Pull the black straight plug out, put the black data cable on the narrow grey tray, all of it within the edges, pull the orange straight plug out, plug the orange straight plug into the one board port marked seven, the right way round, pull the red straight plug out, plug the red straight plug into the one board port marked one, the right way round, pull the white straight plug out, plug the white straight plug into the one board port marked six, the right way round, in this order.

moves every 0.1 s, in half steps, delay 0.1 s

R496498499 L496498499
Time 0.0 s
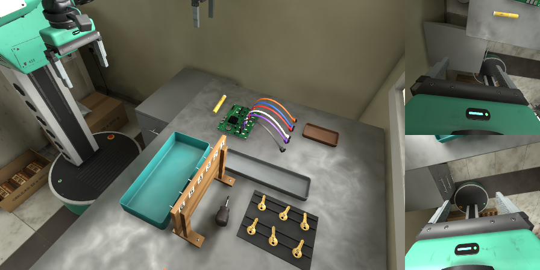C546 R423579384499600500451500413110e360539316 L503580486500600499451500413110e458539567

B503499499
B511495495
R499500497 L499498497 B521489491
B532483486
B541479482
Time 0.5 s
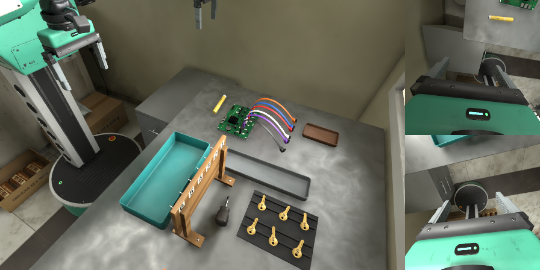C546 R425579377499600499449499414110e361539312 L506580478500600499450499414110e462539562

B548475479
B552473477
B555471475
B555472475
B554472476
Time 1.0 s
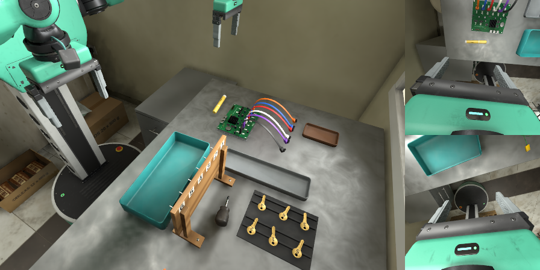C546 R434579344499600500442500418110e364539286 L523580438500600499443499418110e484539528

B548475479
B542478481
B534482484
B525487489
B514493494
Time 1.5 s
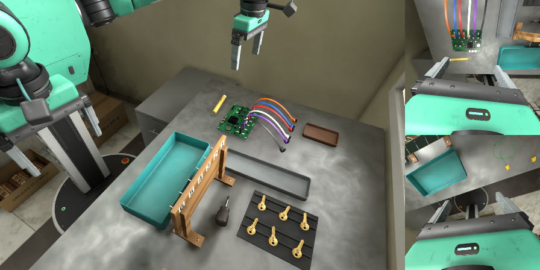C546 R438579316499600500437500422110e365539261 L533580403500600500437500422110e502539494

hold
hold
hold
hold
hold
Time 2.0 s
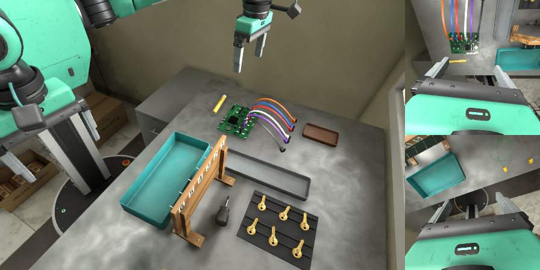C546 R438579314499600500436500423110e365539258 L534580401500600499437499423110e505539488

hold
hold
hold
hold
hold
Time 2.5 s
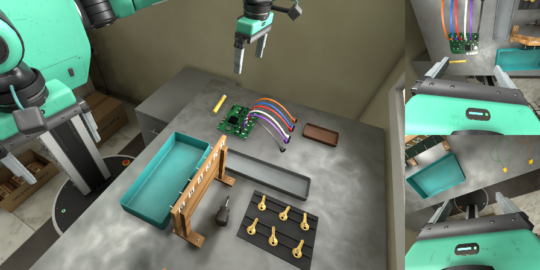C546 R438579313499600500436500423110e365539258 L534580400500600499437499423110e505539488

L497510497500498500488
L498524495500494500465
L498540493500490500500
L497552490500488500470
L498562489501488498500
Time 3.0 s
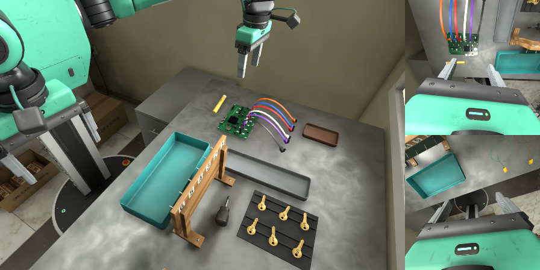C546 R438579313499600500436500423110e365539258 L535587399500600499441499419065e505541488

L497570490501488498479
L497576490500488500500
L497582490500490500490e507516486
L497580490500492500500
L498574493
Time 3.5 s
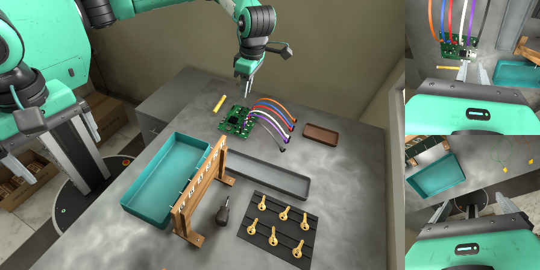C546 R438579313499600500436500423110e365539258 L535607396500600500449500414023e506546486

L497560497500498500500
L496542499
L496520499
hold
L498498499
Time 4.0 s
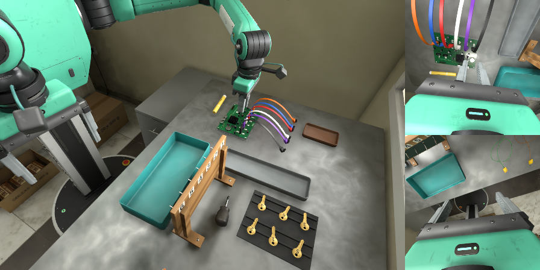C546 R438579313499600500436500423110e365539258 L535619395500600500451500413023e507550484

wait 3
L496496499
L496494499
hold
L496496501
hold
hold
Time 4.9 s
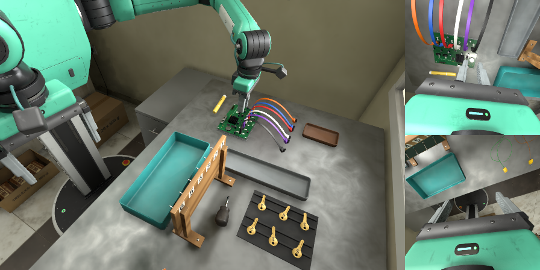C546 R438579313499600500436500423110e365539258 L534618395500600500450500413023e507550484

L503516497501498498493
L508534494
L506552494
L503560497
L500558500
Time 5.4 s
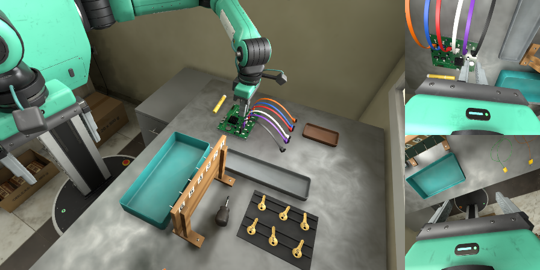C546 R438579313499600500436500423110e365539258 L536625394500600501451501413016e508552482

L498546499498500499500
L496534501
L496524501
L498514499
L498504499
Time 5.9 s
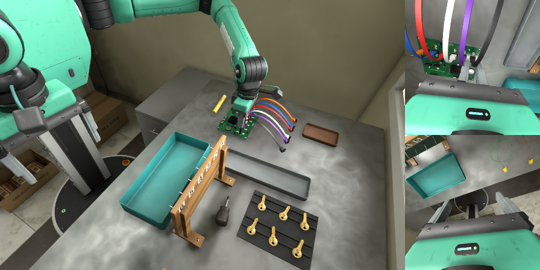C546 R438579313499600500436500423110e365539258 L536637394500600500451500413016e509556481

L498500499
hold
hold
hold
L497500501
L499504502
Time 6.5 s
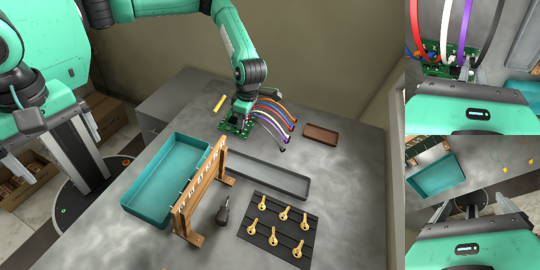C546 R438579313499600500436500423110e365539258 L536638394500600500451500413016e509557480

L500506500e503496491
L498504499
L498502499
L497504501
L498506499
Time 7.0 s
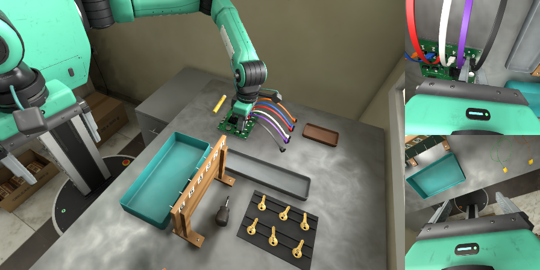C546 R438579313499600500436500423110e365539258 L536640394500600500451500413016e509556480

L498508499
L498510499
L497510501
L496508501
L496508501
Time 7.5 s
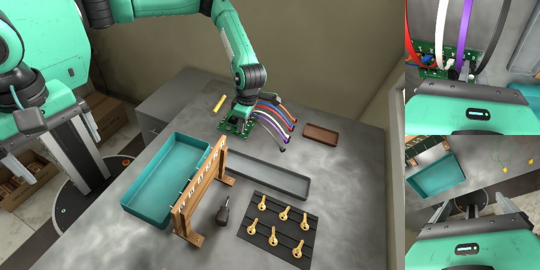C546 R438579313499600500436500423110e365539258 L536643394500600500451500413016e509557479

hold
L498502499
hold
L498498499500500500484
hold
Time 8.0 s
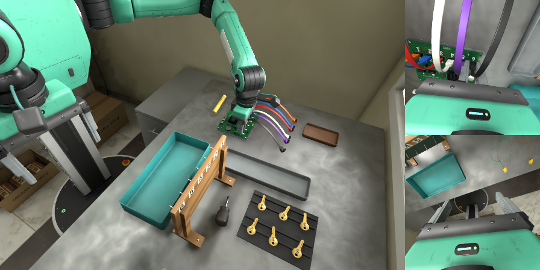C546 R438579313499600500436500423110e365539258 L536644394500600500451500413016e509558479

hold
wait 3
L497490501
L497484501
L497476501
L496466499
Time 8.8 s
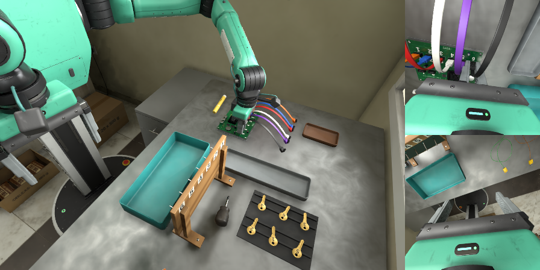C546 R439579313499600500436500423110e365539258 L536644394500600500451500413013e509558479

L496448499
L496442499501500503500
L496442488506500515500
L495444473509500529500
L491452457511502536500
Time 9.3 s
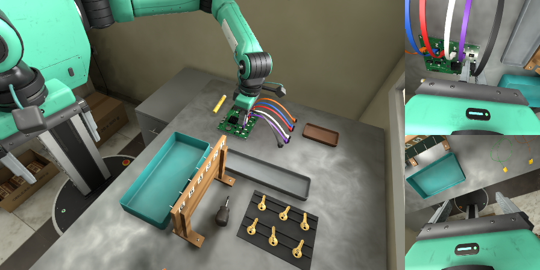C546 R438579314499600500436500423110e365539258 L536631393493600502451498413013e509555479

L490460448512502534500
L489470446511500529500
L491478446509500524500
L493486447507500522500e508504414
L495492447506500519500e506504415
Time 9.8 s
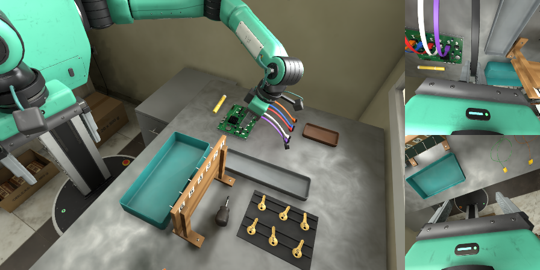C546 R438579313499600500436500423110e365539258 L534623379467594511452493413013e513554459

L495494447505500516500
L496494450505500516500
L495494454506500515500
L495496460504500512500
L497494465503500510500
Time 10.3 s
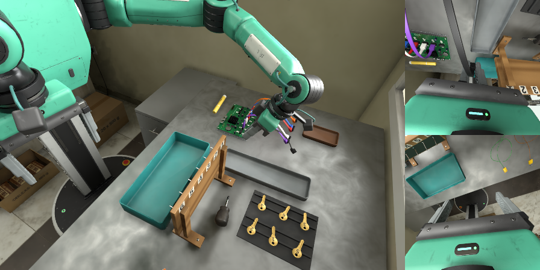C546 R438579313499600500436500423110e365539258 L533622366452587516453490412013e514556439

L498494470503500510500
L496496473503500510500
L495496477504500508500
L496496486
hold
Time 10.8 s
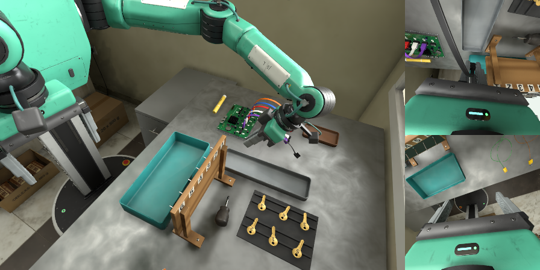C546 R438579313499600500436500423110e365539258 L533621359445582518454489412013e511559426

hold
L497498503499500502500
L497498501
hold
hold
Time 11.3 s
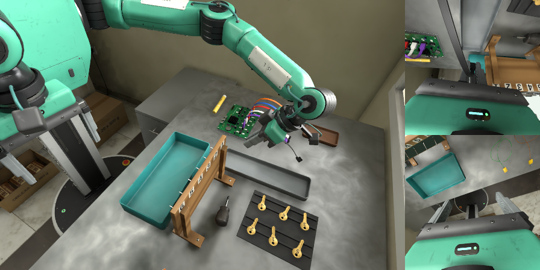C546 R438579313499600500436500423110e365539258 L533621358444581518454488412013e511560425

hold
hold
hold
hold
hold
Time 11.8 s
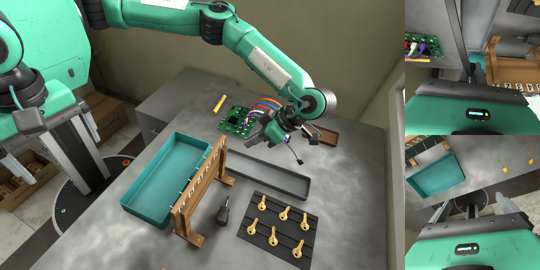C546 R438579313499600500436500423110e365539258 L533621358445581518454488412013e511560425

hold
hold
hold
hold
hold
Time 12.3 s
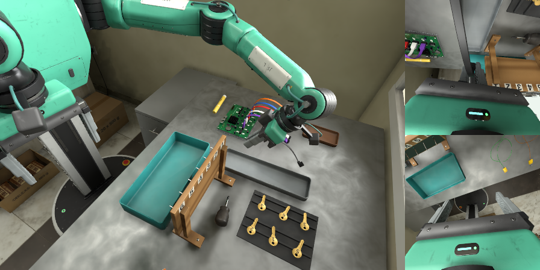C546 R438579313499600500436500423110e365539258 L533621358445581518454488412013e511560425

hold
hold
hold
hold
hold
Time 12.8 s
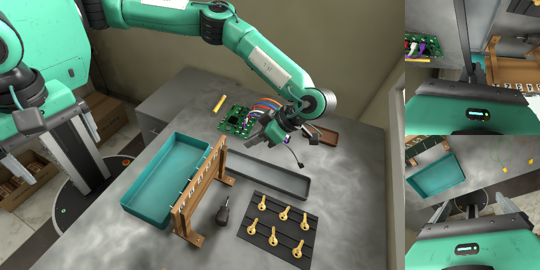C546 R438579313499600500436500423110e365539258 L533621358445581518454488412013e511560425

hold
hold
hold
hold
hold
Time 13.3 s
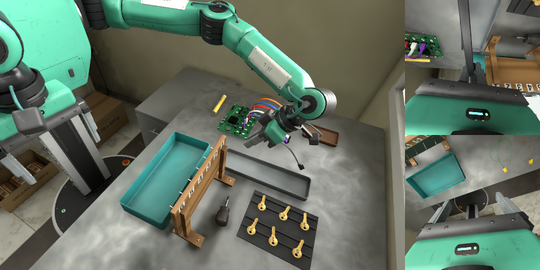C546 R438579313499600500436500423110e365539258 L533621358445581518454488412013e511560425

hold
hold
hold
hold
hold
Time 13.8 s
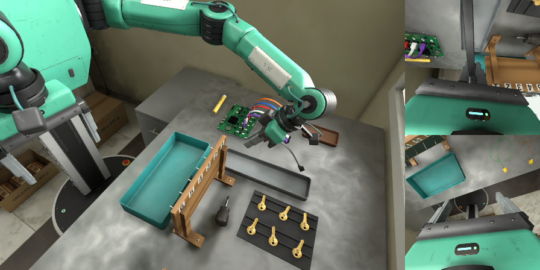C546 R438579313499600500436500423110e365539258 L533621358445581518454488412013e511560425

hold
hold
hold
hold
hold
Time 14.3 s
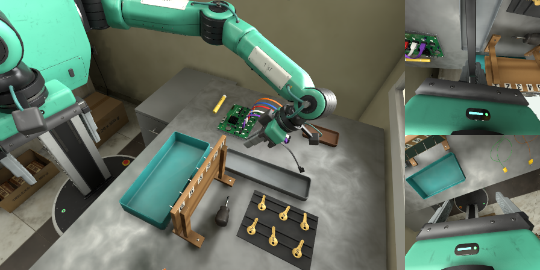C546 R438579313499600500436500423110e365539258 L533621358445581518454488412013e511560425

hold
hold
hold
hold
hold
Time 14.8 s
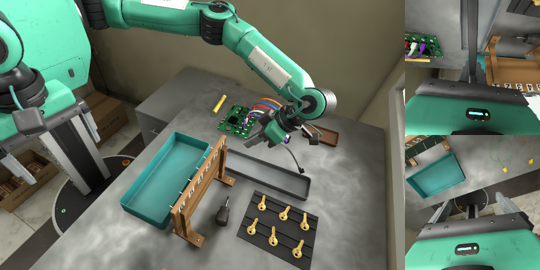C546 R438579313499600500436500423110e365539258 L533621358445581518454488412013e511560425

hold
hold
hold
hold
hold
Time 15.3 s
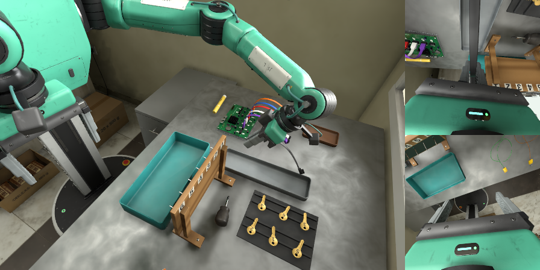C546 R438579313499600500436500423110e365539258 L533621358445581518454488412013e511560425

hold
L497500501501500498500
L497502501503500497500
L496504501505500498500
L496504501505500498500
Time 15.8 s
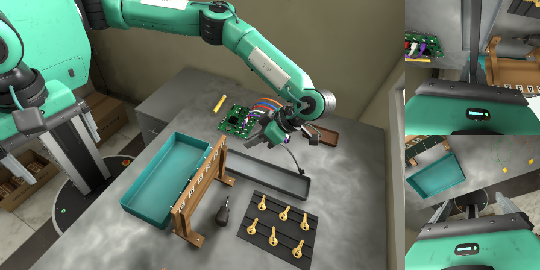C546 R438579313499600500436500423110e365539258 L533622358446582519454490412013e511560425

L497506501506500496500
L497508501508502494500
L496508501508502496500
L496506501506500496500
L497506501506500496500
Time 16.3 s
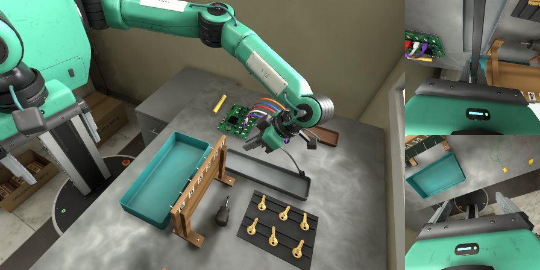C546 R438579313499600500436500423110e365539258 L533624358448582525453497412013e510560422

L497504501
L497502501503500499500
hold
hold
hold
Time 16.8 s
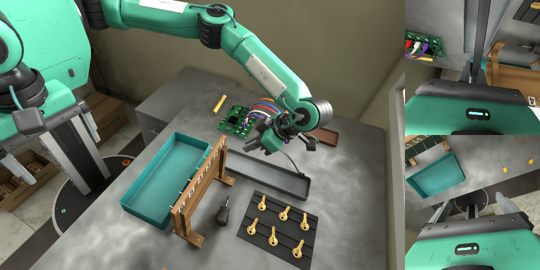C546 R438579313499600500436500423110e365539258 L533625358450582527453500412013e510560420

hold
hold
hold
hold
hold
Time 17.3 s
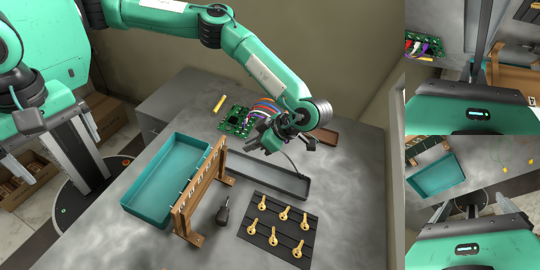C546 R438579313499600500436500423110e365539258 L533625358450582527453500412013e510560420

hold
L495516502
L492536504
L490548505
L487546508
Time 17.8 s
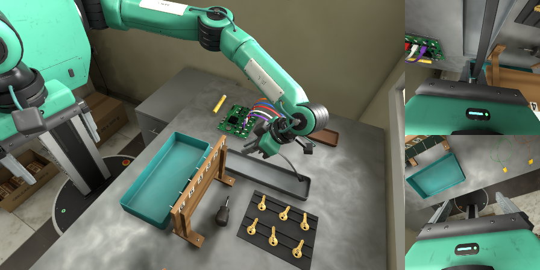C546 R438579313499600500436500423110e365539258 L532630358450582527453500412013e510562420

L482542509
L479542512
L479538512
L482536511
L487526506
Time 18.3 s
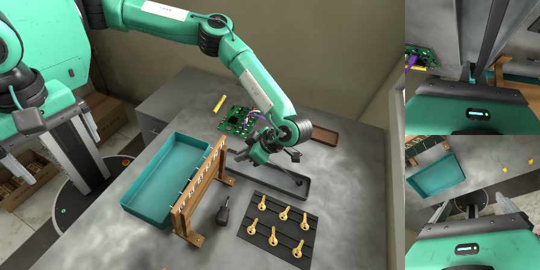C546 R438579313499600500436500423110e365539258 L528642361450582527453500412013e510568423

L490518505
L492510504
hold
hold
hold
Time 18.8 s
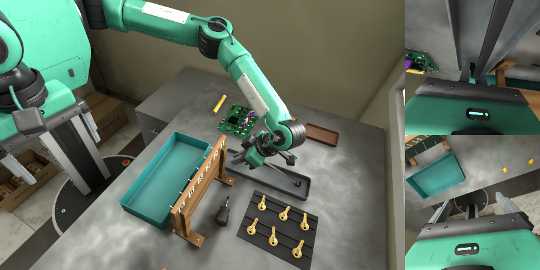C546 R438579313499600500436500423110e365539258 L526646361450582527453500412013e510570424

L500496500500500500510
hold
hold
hold
hold
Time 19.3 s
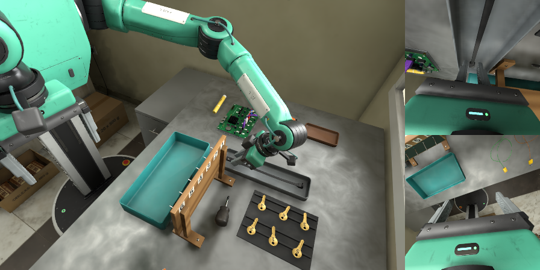C546 R438579313499600500436500423110e365539258 L527646361449582527453500412023e510570424

hold
hold
L503476499496500492500e504476501
L508452496493500485500e511460518
L515424493489500477500e514444532
L519412494486502474500
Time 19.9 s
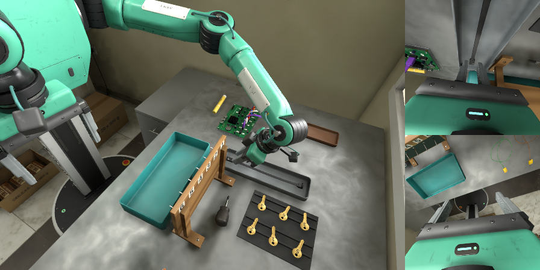C546 R439579313499600500436500423110e365539258 L528641361454585525453500412023e511565426

L528406510483502471500
L533416534483502471500
L534446569487500477500
L532478593489500482493
L530498603492500487500
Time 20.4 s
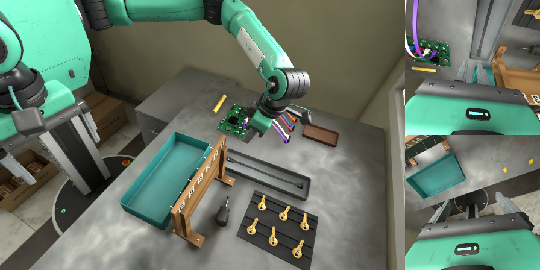C546 R438579313499600500436500423110e365539258 L535621367477596513452500412023e514551446

L528502603494502487500e492494599
L528502603494502487500e485494594
L528502605494500487500e480496595
L527504606493500489500
L528496603493500489500
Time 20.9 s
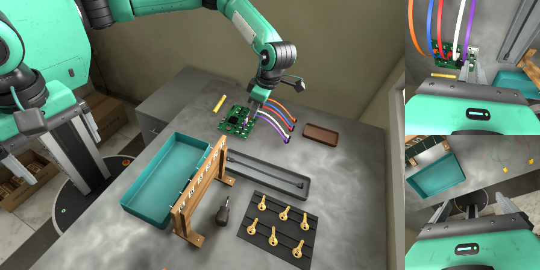C546 R438580313499600500436500423110e365540258 L543622394489599506452500412016e511550474

L528504605496500488500
L528506598496500488500
L522524579495502490500
L515546556
L504558527499500497500
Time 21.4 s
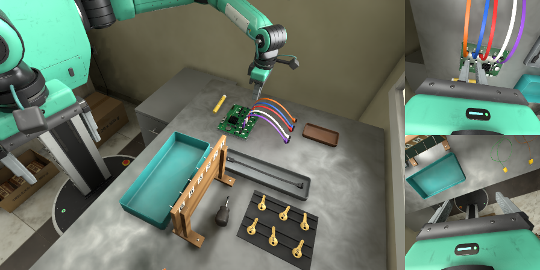C546 R438579313499600500436500423110e365539258 L551624419499600501451500413016e502552496

L501558511
L497546501
L496532501e508502488
L496514499
L498504499
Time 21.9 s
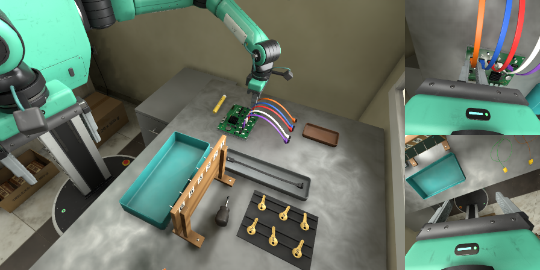C546 R439579313499600500436500423110e365539258 L552638423500600500451500413016e502555497

L498500499
hold
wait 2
L496498499
L498500499
L498504499
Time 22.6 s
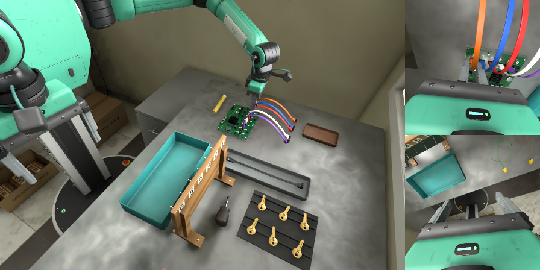C546 R438579313499600500436500423110e365539258 L552639423500600500451500413016e502555496

L498508499
L498508499
L497508501
L497508501
L497508501
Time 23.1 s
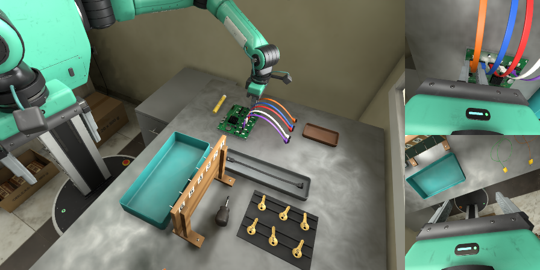C546 R439579313499600500436500423110e365539258 L552641422500600500451500413016e502556496

L496508499
L496508499
L498506499
hold
hold
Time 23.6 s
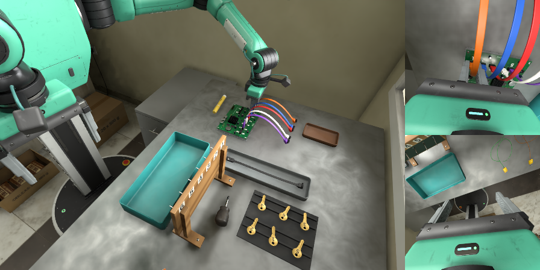C546 R438579313499600500436500423110e365539258 L552644422500600500451500413016e503556495

L497496501501500498484
hold
L497496501500500500500
hold
hold
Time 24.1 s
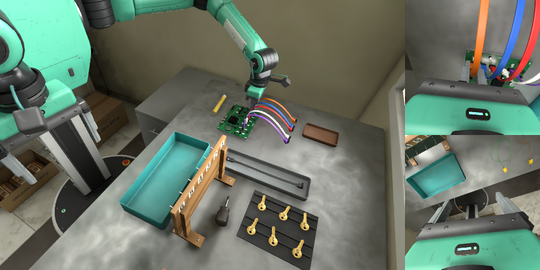C546 R438579313499600500436500423110e365539258 L552644422500600500451500413013e502556495

hold
L498492499
L498486499
L496480499
L496474501
L493462502
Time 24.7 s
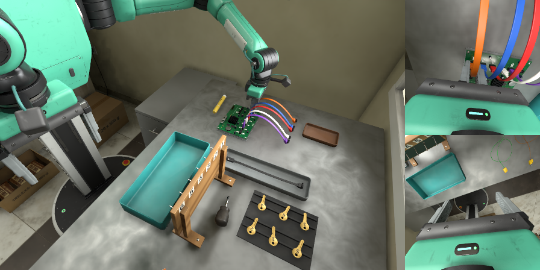C546 R439579313499600500436500423110e365539258 L552644422500600500451500413013e502556495

L485458506
L470472515
L458486524
L456500523
L459512520
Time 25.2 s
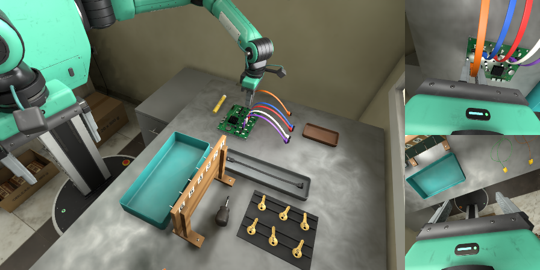C546 R439579313499600500436500423110e365539258 L546637426500600500451500413013e499555501

L475520512
L488522504
L496516499
L498508499
hold
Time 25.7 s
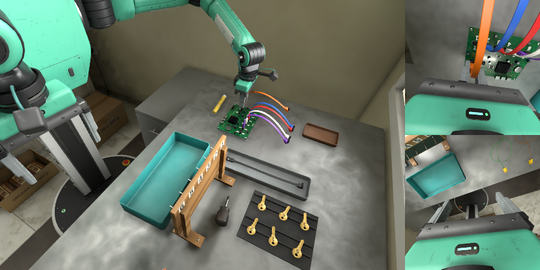C546 R439579313499600500436500423110e365539258 L542642428500600500451500413013e497556504

hold
hold
L498498499
hold
hold
